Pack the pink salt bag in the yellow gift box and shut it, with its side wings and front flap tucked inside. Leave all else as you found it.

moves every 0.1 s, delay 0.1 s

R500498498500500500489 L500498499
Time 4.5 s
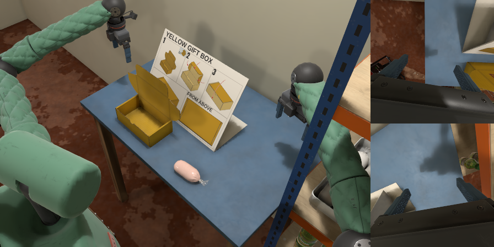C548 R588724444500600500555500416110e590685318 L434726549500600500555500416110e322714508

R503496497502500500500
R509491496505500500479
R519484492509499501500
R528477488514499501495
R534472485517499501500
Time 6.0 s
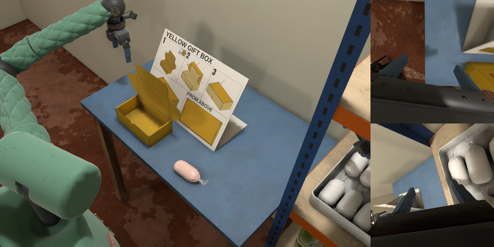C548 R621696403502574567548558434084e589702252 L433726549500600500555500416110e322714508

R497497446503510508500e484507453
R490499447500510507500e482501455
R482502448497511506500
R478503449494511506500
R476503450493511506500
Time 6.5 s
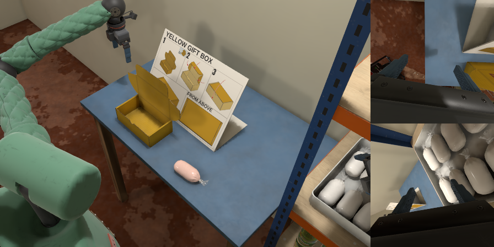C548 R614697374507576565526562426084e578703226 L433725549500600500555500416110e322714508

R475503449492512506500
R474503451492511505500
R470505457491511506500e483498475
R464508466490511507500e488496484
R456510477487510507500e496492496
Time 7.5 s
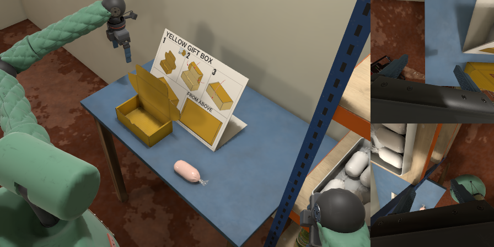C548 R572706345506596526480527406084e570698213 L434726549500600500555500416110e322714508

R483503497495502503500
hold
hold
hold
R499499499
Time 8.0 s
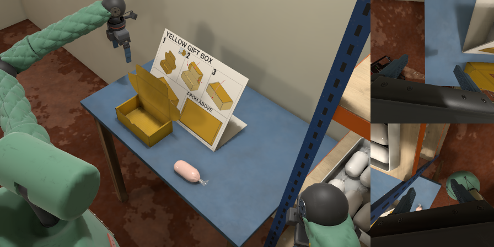C548 R568707345504598522478522405084e571698215 L433726549500600500555500416110e322714508

hold
R499498498
R499498498
hold
hold
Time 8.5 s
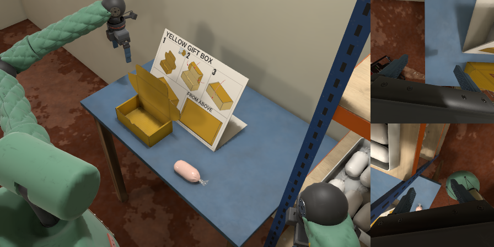C548 R568707345504598522478522405084e571698215 L433726549500600500555500416110e322714508

B499501500
B494506500
B485514500
R496497499 B476523500
B468531500
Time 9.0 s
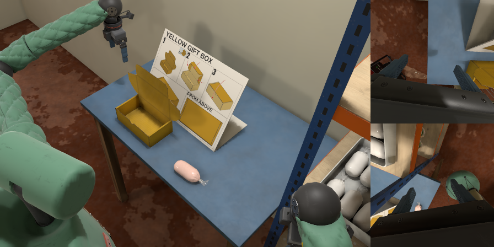C548 R560707346503597522478522405084e562698217 L425725550499600500555500416110e313714510

B462537500
B459540500
B457542500
B458540500
B462537500
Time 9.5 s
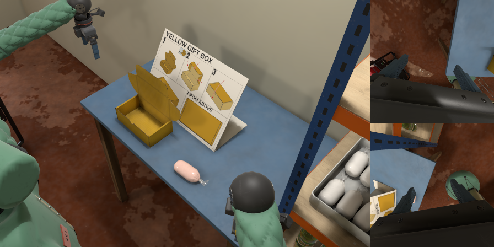C548 R528707353504598522478522405084e532698223 L394726556500600500555500416110e283714516

B468531500
B476524500
B485515500
hold
hold
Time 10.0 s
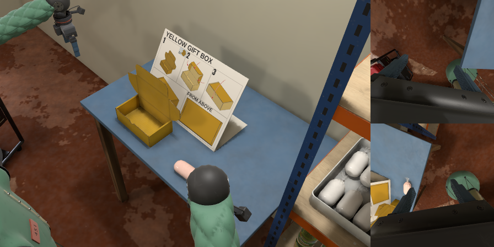C548 R513707356504598522478522405084e516698225 L379726559500600500555500416110e269713519

hold
hold
hold
hold
hold
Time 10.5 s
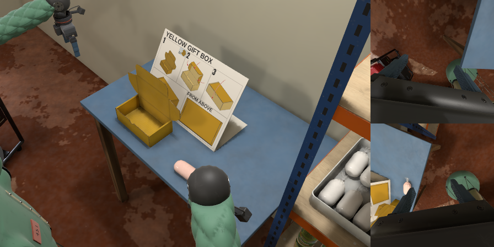C548 R513707356504598522478522405084e517698226 L379726559500600500555500416110e268714519

hold
R499503505500501500500 L506494493498499499494
R496507515499503500500 L513490487496499497488
R494512528497506501500 L523484479493498494500
R492517537497508502500 L531479472490497491494
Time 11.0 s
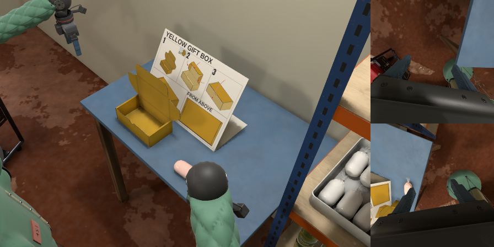C548 R512710363504598519473520406084e522697233 L385722554505600494556492418098e271711520

R491521542497509502500e524494549 L536475468488497490500
R490522545496510501500 L540472464488497490494
R490521546496510501500 L540471463488496490500
R490521546497509502500 L539471463487496489494e517481507
R490522546497509502500 L540471463487497489500e517480507
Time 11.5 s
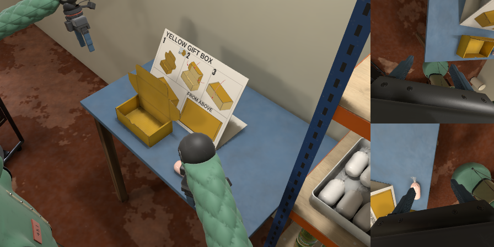C548 R507723388503599511455511411084e534694262 L407708536524593472557463427080e279703525

R491521544497510501500 L539471465487497489494
R490522546496510502500 L540471464487496489500
R490521546496509502500e509501559 L539471465487496489500
R490520543497509501500 L536473467488497490500
R491518538498508501500 L531476470490497491500
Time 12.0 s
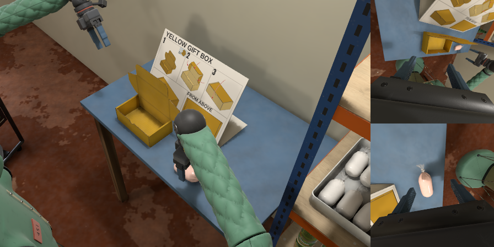C548 R502735414501600502439502420084e540694293 L428694518542578454552438442074e287695527

R493513530498506501500 L524481477492498493500
R496508519499504500500 L514488486495499495497
R498503508500502500500 L506493492498499498497
L501496496
hold
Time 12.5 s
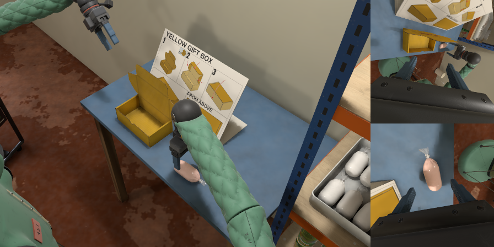C548 R500740424500600500434500425084e540696305 L435689511548571449549430449071e290692528

hold
hold
hold
R499498499
hold
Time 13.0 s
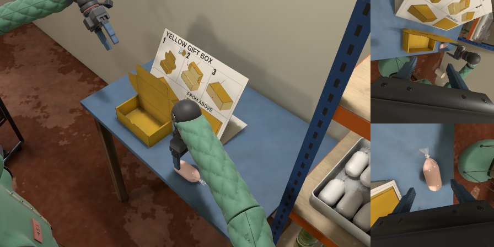C548 R500740424500600500434500425084e540696305 L435689511549571449549430449071e290692528

hold
hold
hold
L499498498
L499497497
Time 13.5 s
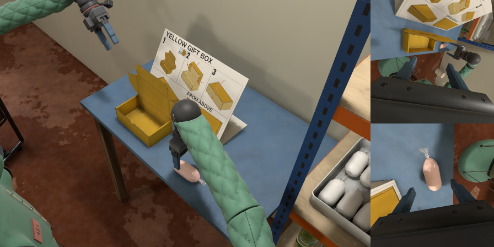C548 R500740424500600500434500425084e540696305 L435689511549571449549430449071e290692528

L499497497
hold
hold
R500506498
R501515497500499500497
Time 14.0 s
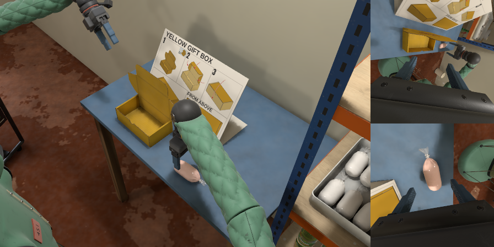C548 R500741424500600500434500425084e541696305 L435688511549571449549430449071e290692528

R501526496500498500500
R501533496
R501532497501499500495e501516501
R500526498
R500516498
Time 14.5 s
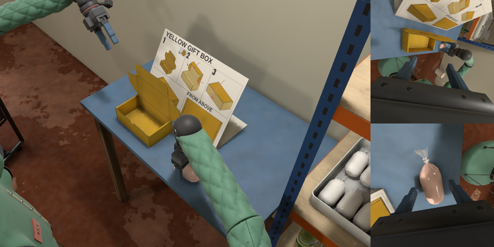C548 R501757423500600500436500423076e541704303 L435688511549571449549430449071e290692528

R500508499
hold
hold
R500499499500500500460
R499499499500500500460
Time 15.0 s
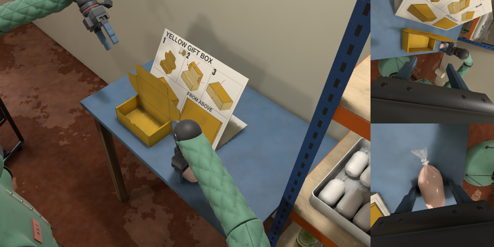C548 R501760423500600500436500423073e541706303 L435688511549571449549430449071e290692528

R499499499500500500460
R500499498500500500470
hold
R500499499
hold
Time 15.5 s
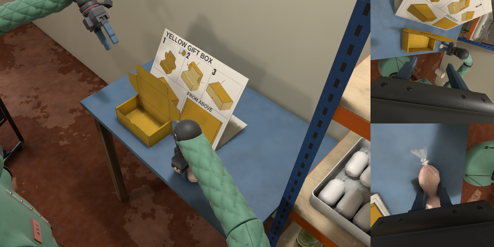C548 R501760423500600500436500423025e541706303 L435688511549571449549430449071e290692528

hold
R500499499500500500495
R500498499
R499494499
R498488500
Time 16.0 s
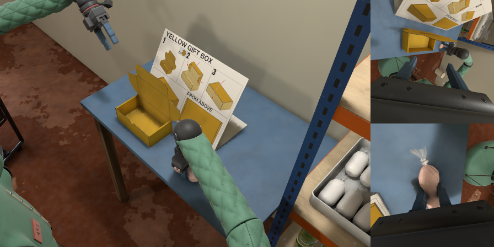C548 R501759423500600500436500423024e541705303 L435688511549571449549430449071e290692528

R494478505
R490469511
R483463519501501499500
R477463524 L499498499
R473467529501501499500e493480543
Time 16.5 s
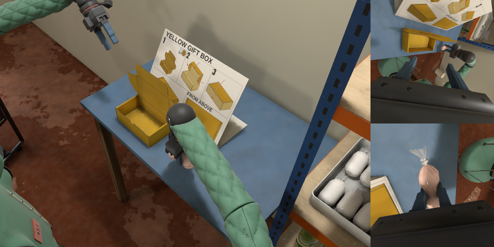C548 R494744431500600501435501424024e540697314 L435688511549571449549430449071e290692528

R471475533501502499500e491483548
R468485536501502499500e490490550
R466494537501502499500e488495552
R465498538502503499500e486498552
R464499540502503499500e484499552
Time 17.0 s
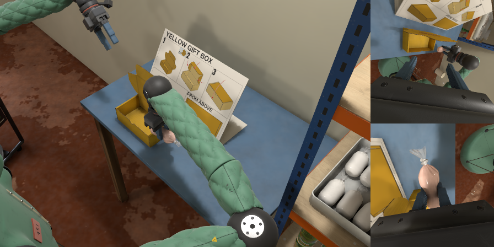C548 R476737452503600502432503427024e534690340 L435688511548571449549430449071e290692528

R464500540502503499500e481499553
R464500540502503499500e479499552
R467501538502502499500e478500548
R471501535502502499500
R479500526
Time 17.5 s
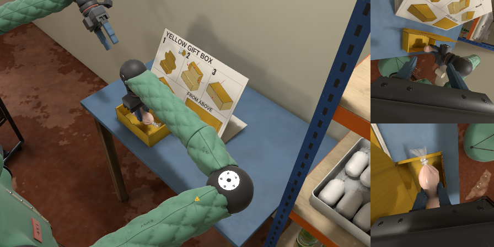C548 R457738474505600504429506430024e523688366 L435688511549571449549430449071e290692528

R486499516501501500500
R493499507501501500500
hold
hold
hold
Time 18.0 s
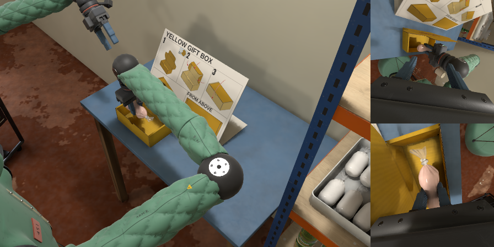C548 R454739479505600505428507431024e520688371 L435688511549571449549430449071e290691528

hold
R500507500
R501516500
R502527501
R503534502
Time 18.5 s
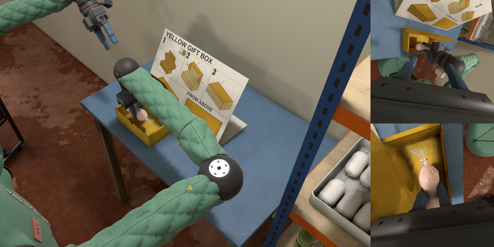C548 R454746480505600505428507431024e521692371 L435688511549571449549430449071e290691528

R503533501
R502525501
R501515500
R500507499501500500518
hold
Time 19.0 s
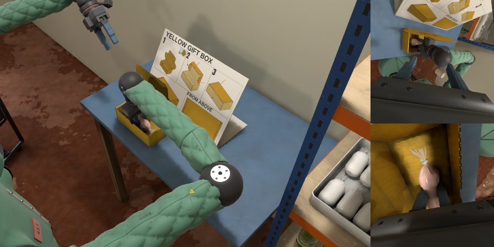C548 R455759481505600505428507431024e522699372 L435688511549571449549430449071e290692528

hold
hold
hold
hold
hold
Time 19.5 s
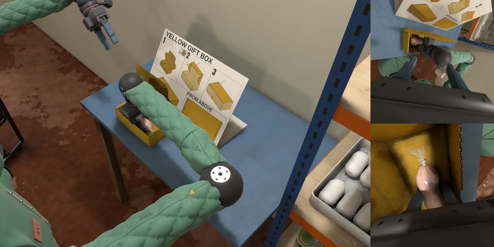C548 R455759481505600505428507431042e522699372 L435688511549571449549430449071e290692528

hold
hold
hold
hold
R499491498
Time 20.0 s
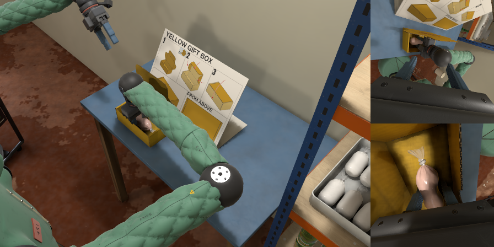C548 R455759481505600505428507431042e522699372 L435688511549571449549430449071e290692528

R498482497
R497471495
R498463493500499500507
R503461488500497500500 L500498498
R509465481501495500513 L502498497
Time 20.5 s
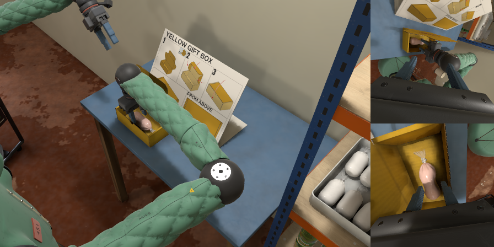C548 R455744478505600506429507430049e522691369 L435688511549571449549430449071e290691528

R518473474502492500500 L508499494
R526480468503489501506 L515499491
R529484465503487501500 L524499487
R530485464503487501505e518504457 L531499483500500499500
R529486464503487501500e517505455 L533499482e531486507
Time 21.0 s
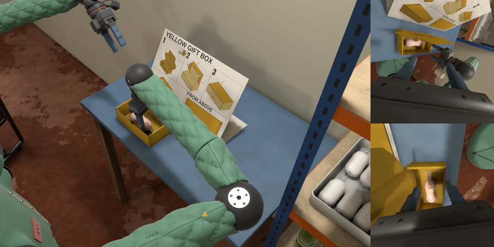C548 R469733461502599512445511417066e532690346 L445688506549571449549430449071e298685530

R529485464503487501506e515506454 L534499481
R530485463503487501500e513509454 L536500481
R529486464503487501500 L535499480
R526487468503489501500 L532501480
R521489474502491500500 L528503480
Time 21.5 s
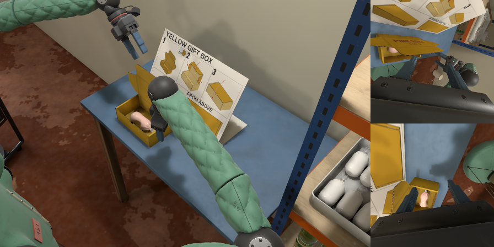C548 R485726442496598518467516407072e539693319 L465689496549571449549429449071e314676532

R513492483501494500500 L523504482
R506496491500497500500 L518504484
R502497495500498500500 L513503487
L508501491
L503499494
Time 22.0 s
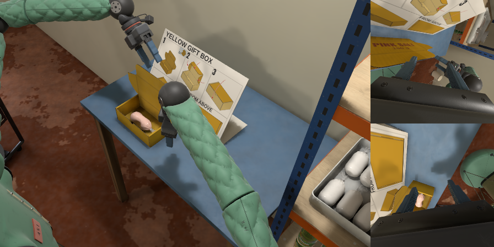C548 R489724437495598519473517405072e540694312 L474692488549571449549429449071e323671532

hold
L499498498499500500500
R500499499
L500499499
hold
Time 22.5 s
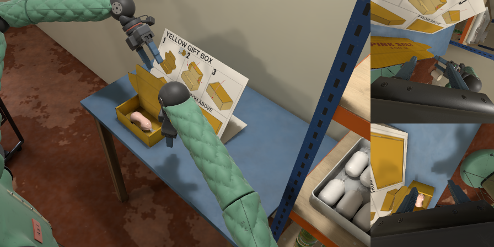C548 R489724437495598519473517405072e540694312 L475692488549570448549429449071e323672532

hold
R500497501501497500503 L499500498501500500500
R501495504502492501506 L498502497
R502494507504487501500 L497503495
R503493509505483501500 L496504494
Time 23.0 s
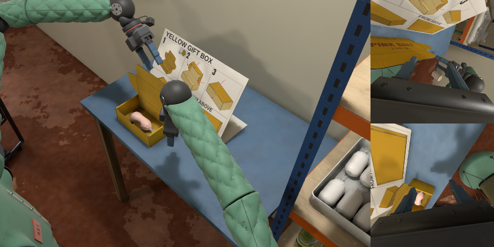C548 R490723439492597521484520403078e540696313 L474693487549571449549429449071e323672532

R503493510505481501500 L494503493
R503492510505481501505 L493502492e500506502
R503492510505482501500 L491503490501500500503e499507502
R503492510505482501500 L489504488500500500503
R503493510504482502500e500510510 L487506487500500500500
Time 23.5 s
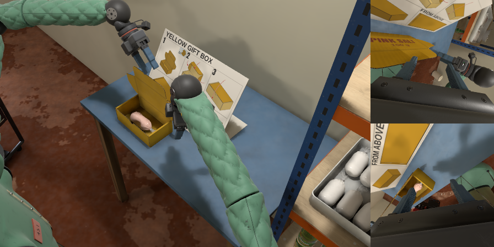C548 R492719445481595525518529406083e540701317 L469695483549571449549429449071e319674532

R503493510504482502505e499509513 L486509486
R503492510505482501500e499511513 L487513486
R503492510505481501500e499512513 L487516486
R503492509505482501500e499510514 L489517488e493503500
R503492509505482501505e498510515 L490517489e494496498
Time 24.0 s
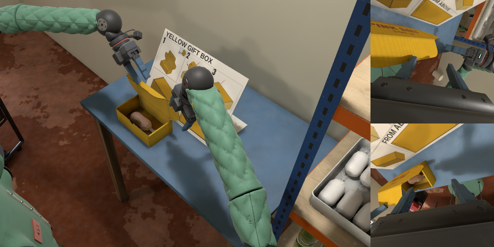C548 R494715451470592525549537421088e540706322 L463702476549571449549429449072e313677532

R502492508505482501500 L491517490
R502492507505482501503 L491519491
R503492508505482501500 L493519493
R503492509505481501500 L494520493
R503492509505482501500 L495520494
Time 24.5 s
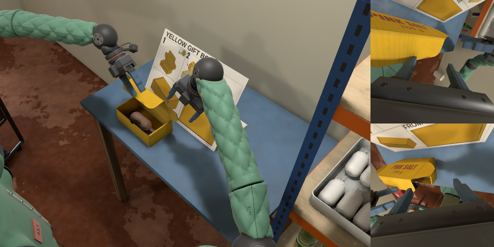C548 R495712457460589520572545447096e539709330 L458713472549571449549429449072e309679531

R503493509505482501504 L496518495
R503493508504482501500 L498511498
R502492507504483501500 L500501499
R499494507503487501500 L502483501
R495497507502492501500 L503467502e509492500
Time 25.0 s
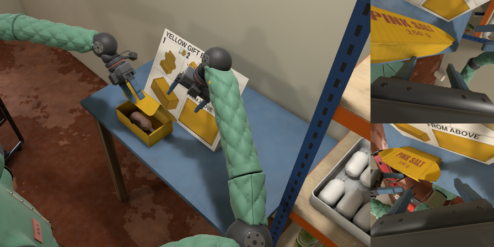C548 R496709462452587513583550476100e536711340 L458715472549571449549429449073e309679531

R493499506 L504457503e510489499
R491500507 L504453505501502500508e511485498
R490500507 L500466513503506501500e513489499
R490500507 L496484522504511503509e513496502
R491501507 L494499528506515504500e515499503
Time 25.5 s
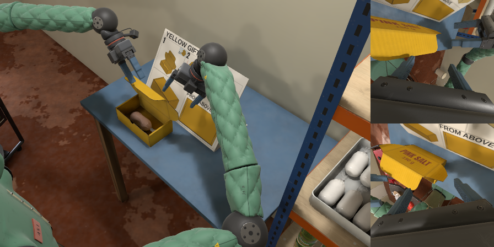C548 R492709466451587512584550478100e535712345 L459698479543574448545433442087e312674531

R491501507 L494506531507517504507e516501504
R491500506 L493510532508517504500
R490500506 L492513533508517504506
R490500506 L492515533508517504500
R491501506 L492516530507516504500
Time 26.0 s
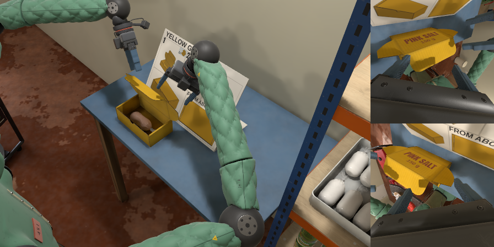C548 R487710471451587512584550478100e533712350 L455704498520583448527445421100e318674532

R491504504e497502509 L493521522506512503500e514496501
R491508502 L494525513504508502500e509496500
R493510499 L495521504502504501500
R496512498 L497515499
R498507497 L499508498
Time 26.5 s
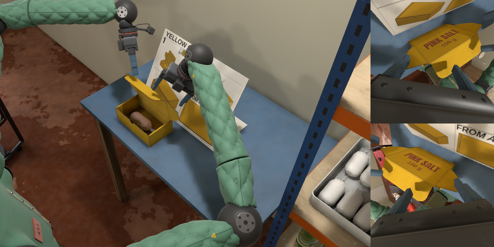C548 R483716473451587512584550478100e533714350 L452716505511586451517450415100e320674532

hold
L499499498501500500500
hold
R499499499
R497503497501500499500 L498502497
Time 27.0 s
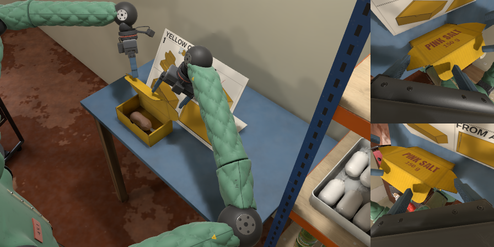C548 R483716472451587512584550478100e533714350 L452716505511587452517450415100e319674532

R495508495502500498500 L496507495501500499500
R495513494502500498500 L495512494502500498500
R495515494502500499495 L494516494502500498494
R496516496501502501500 L496516496500498499500e499503501
R497514498501504502491 L499513497497496499487e499500500
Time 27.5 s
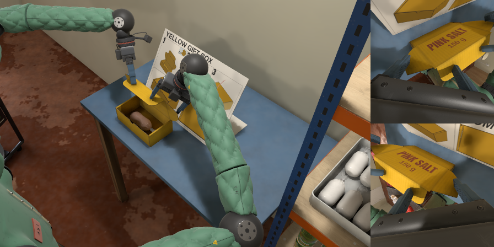C548 R480724470453587515584549479095e534719347 L450724503513587453517451414100e316676532

R496509498502508505500 L499508494494492498500e494504500
R493504497503512508492 L497504493492488497492
R491501497504514510500 L497501491491486497500
R491499497504514510493 L498500490490485497493
R492498498504514510500 L499498490490485497500
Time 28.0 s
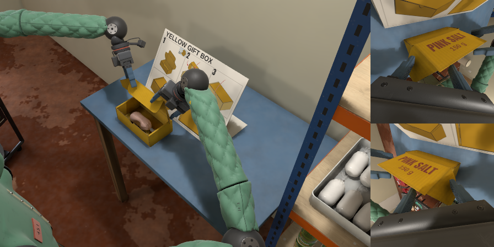C548 R477727470446578531570562465074e536729339 L449727499529578445531438428074e307682532

R492497498503515511494 L499497491490485497494
R491495498502515511500 L499495491490486498500
R492492499501514511497e501510490 L499492491489486500500
R494488499497512512500 L499487492488488503497
R495484499494509512500 L500484494488491507500
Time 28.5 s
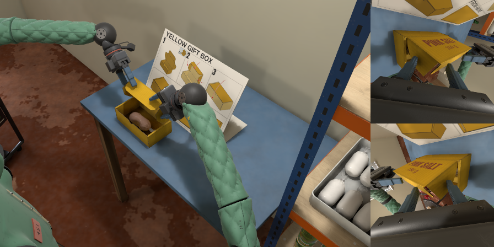C548 R473724469441566547545574450065e537734331 L448724495544566440547426453066e298689530

R499484501491506513500 L502484498488494510500
R503487503489504513500 L505487501488496511500
R507493507488502513500 L509492506487498512500
R510498510489500513500 L511497509488499512500
R509500509491500511500 L510500508490500510500
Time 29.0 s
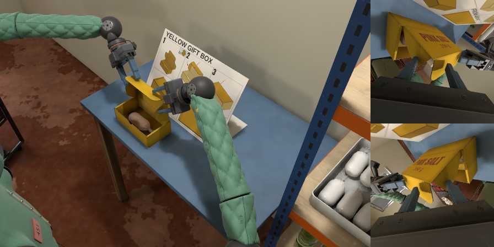C548 R476719473429559538523570433065e535734337 L452719498535560428566430474065e306683532

R506499506494500507500 L507500505493500507500
R503498502497500503500 L503499501
L500498498499500500500
hold
hold
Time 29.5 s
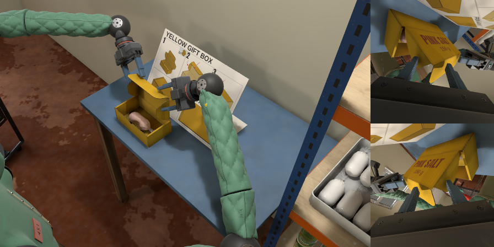C548 R477719475425557534518567428065e534735340 L454719500531557424570432479066e310681532

hold
R499501499498501503500 L501500499498501503500
R498503500496501505500 L501502500495501505500e516501504
R497505499496501505500 L500504499495501505500
R495506497 L496506497
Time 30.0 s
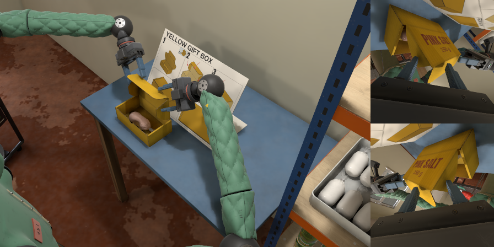C548 R477721475423554533514565425065e534737340 L454721500527554421574435481065e313681533

R492504494502500497500 L493505492503500497500
R490502491507500493500 L491503489507500492500
R488502490509500492500 L490502489508500491500
R489503489508500491500 L490503488508500491500
R490504489508500491500 L490504488508500491500
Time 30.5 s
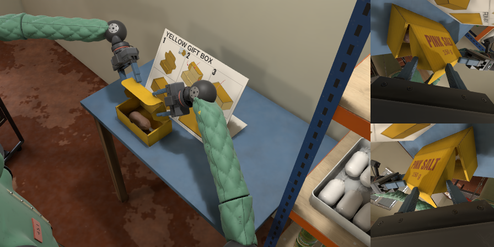C548 R472723471429559539522570432065e535737335 L449724495534559427566429474066e304685532

R490506490509500491500 L490505489509500491500
R489508490509500491500e503500488 L490507489509500491500
R489509490509500490500e503501487 L490509489509500490500
R490509490509500490500 L490509490509500491500
R490510490508500491500 L491509490509500492509
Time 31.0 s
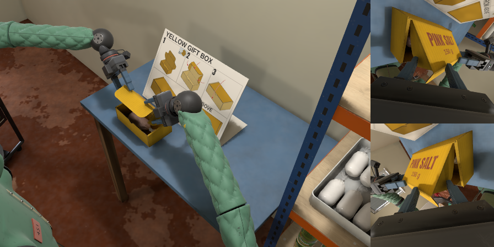C548 R466728466441564549535576445065e537737327 L444728490545564437553424461066e293693529

R492509491505500490500 L493509492511500495500
R495507492500500488500 L495506495512500499520
R497504493495499486500 L500502500514501504500
R499501494490499485500 L505502504515501508516e525476505
R501497496488500486500 L512503508515500511500e535468506
